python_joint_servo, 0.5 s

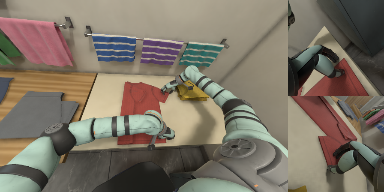R joints 32 68 -17 75 131 -87 -49, 507 -429 753, 0 0 -100, 36 93 0, 32, tips 12 17 104, 18 61 105, 3 61 105. L joints 81 -2 -79 89 84 -63 11, 251 -242 753, 0 0 -100, 36 93 0, 32, tips 12 -17 104, 18 -62 105, 3 -62 105. Torso joints 160. Base. Head -26 39. Camera 191 -39 1266, 53 -34 -78, -42 -90 10
right.servo_j([0.558, 1.193, -0.293, 1.310, 2.287, -1.522, -0.848])
right.gripper.move(0.032)
right.move_thumb(0.012, 0.017, 0.104)
right.move_index(0.018, 0.061, 0.105)
right.move_middle(0.003, 0.061, 0.105)
left.servo_j([1.419, -0.032, -1.387, 1.556, 1.462, -1.093, 0.195])
left.gripper.move(0.032)
left.move_thumb(0.012, -0.017, 0.104)
left.move_index(0.018, -0.062, 0.105)
left.move_middle(0.003, -0.062, 0.105)
torso.move(0.160)
base.move(0.000, 0.000, 0.000)
head.move(-0.449, 0.681)

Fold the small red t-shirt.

right.servo_j([0.564, 1.185, -0.299, 1.305, 2.279, -1.521, -0.847])
right.gripper.move(0.021)
right.move_thumb(0.012, 0.022, 0.104)
right.move_index(0.017, 0.054, 0.106)
right.move_middle(0.003, 0.055, 0.105)
left.servo_j([1.415, -0.024, -1.388, 1.561, 1.462, -1.090, 0.189])
left.gripper.move(0.021)
left.move_thumb(0.013, -0.023, 0.105)
left.move_index(0.018, -0.058, 0.105)
left.move_middle(0.003, -0.056, 0.105)
